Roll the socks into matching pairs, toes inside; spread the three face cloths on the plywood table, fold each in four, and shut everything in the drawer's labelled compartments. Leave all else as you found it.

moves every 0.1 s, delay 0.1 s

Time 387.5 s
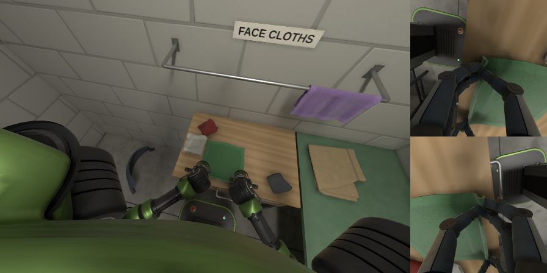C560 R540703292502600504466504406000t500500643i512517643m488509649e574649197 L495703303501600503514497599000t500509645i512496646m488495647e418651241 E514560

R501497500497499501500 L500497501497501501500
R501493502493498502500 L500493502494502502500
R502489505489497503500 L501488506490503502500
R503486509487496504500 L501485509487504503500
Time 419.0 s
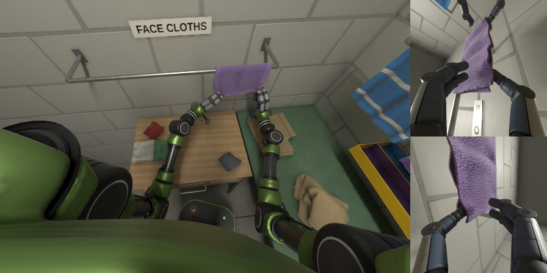C560 R564621376471424559509437423036t500473645i512526646m488526646e562654245 L517622372580458543492563577036t500527646i512474647m488474647e451656253 E514560

R500490496 L500490496
R500492496501500500500 L500492496501500500500
hold
hold
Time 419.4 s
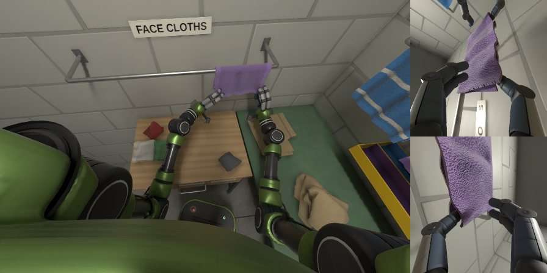C560 R565617379471424558508438422036t500473645i512526646m488526646e563655249 L518619375580457542492562578036t500527646i512474647m488474647e452656258 E514560

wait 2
R499500499t500504500i500496500m500496500 L500500499t500495500i500505500m500505500
R499500500 L500501499
R499501500t500504500 L500502500t500495500i500505500m500505500
R499501501t500504500i500496500m500496500 L499502500t500495500i500505500m500505500
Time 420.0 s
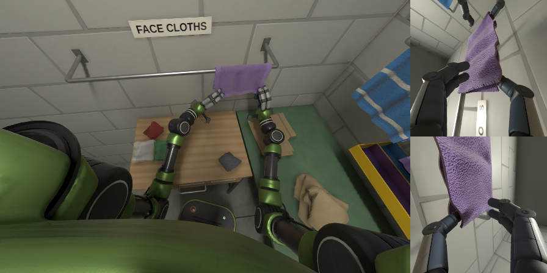C560 R565617378471423557508438422032t500475645i512524646m488524646e563655249 L518619375580457542492561578030t500524646i512477647m488477647e452656258 E514560

R499502501t500504500i500496500m500496500 L499502501t500495500i500505500m500505500
R499502501t500504500i500496500m500496500 L499502500t500495500i500505500m500505500
R499502500t500504500i500496500m500496500 L500502500t500495500i500505500m500505500
R499502500t500504500i500496500m500496500 L500502500t500495500i500505500m500505500
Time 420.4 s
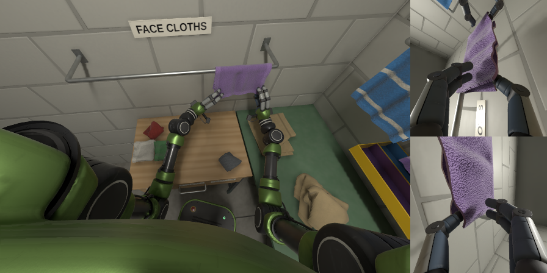C560 R564618379471423557508438422024t500479645i512520646m488520646e563655249 L518619375580457542492561578020t500519646i512482647m488482647e452656258 E514560

Rt500504500i500496500m500496500 L500502500t500495500i500505500m500505500
R500502500t500504500i500496500m500496500 L499502501t500495500i500505500m500505500
R500502501t500504500i500496500m500496500 L499502501t500495500i500505500m500505500
Rt500504500i500496500m500496500 Lt500495500i500505500m500505500
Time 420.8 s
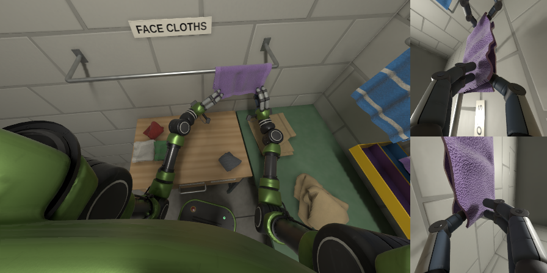C560 R564619379471423557508438422015t500484645i512516646m488516646e563654249 L518620375580457542492562578009t500513646i512487647m488487647e452656258 E514560

R499501500t500504500i500496500m500496500 L500501500t500495500i500505500m500506500
R499501499t500504500i500496500m500496500 L500501499t500495500i500505500m500506500
Rt500504500i500496500m500496500 Lt500494500i500506500m500506500
R500500499t500504500i500496500m500496500 Lt500495499i500507499m500507499
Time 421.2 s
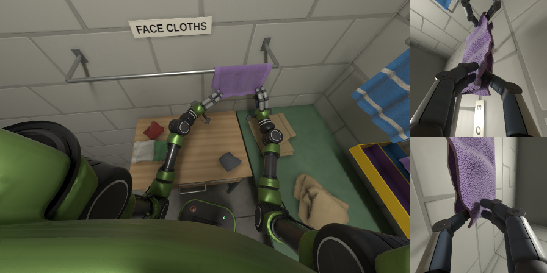C560 R564620380471423557508438422005t500489645i512511646m488511646e563654250 L518621376580457542492561578000t500509646i512491648m488492648e452656258 E514560

Rt500504500i500496500m500496500 Lt500498499i500508499m500507499
Rt500505500i500495500m500495500 Lt500486493i500512494m500512494
Rt500506500i500494500m500494500 Lt500475486i500519490m500519490
Rt500501499i500493499m500493499 Lt500467480i500524486m500524486
Ri500491499m500492499
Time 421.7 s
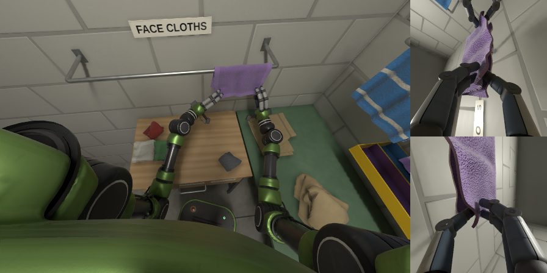C560 R564620380471423557508438422001t500490647i512509648m488509648e563654250 L518621376580457542492562578000t500509647i512494648m488495648e452656258 E514560

Rt500510496i500492497m500492497 Lt500469481
Rt500521491i500486493m500486493
Rt500531483i500479488m500480488
Rt500532481i500476486m500477487
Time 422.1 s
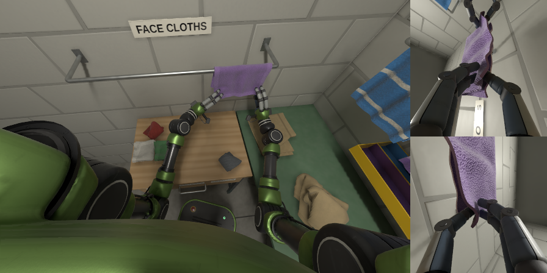C560 R564620380471423557508438422000t500489647i512507648m488506648e563654250 L518621376580457542492562578000t500508647i512494648m488496647e452656258 E514560

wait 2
R500500497 L500499497
R500501494501501500500 L500500494501500500500
R501502489502502500500 L500501491502501499500
R502503485503503500500 L500503487503501499500
